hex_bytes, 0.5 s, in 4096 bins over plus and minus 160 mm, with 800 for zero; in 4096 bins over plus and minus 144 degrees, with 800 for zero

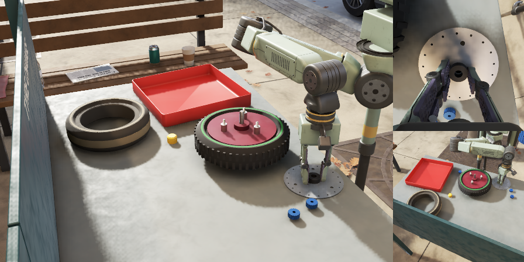R 256 644 917, 0 100 0, 100 0 -7, 29. Camera 1547, -2 49 87, 100 4 0

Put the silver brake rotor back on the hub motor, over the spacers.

7FE7FE5B5800800800FFF
